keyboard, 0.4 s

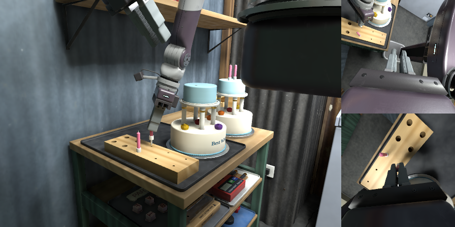R -51 218 686, -31 95 -5, -14 0 99, 9. L -24 -32 465, 53 80 30, 76 -29 -57, 14. Base. Camera 323, 0 25 97, 100 -2 0

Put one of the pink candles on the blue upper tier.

R> r7 x3
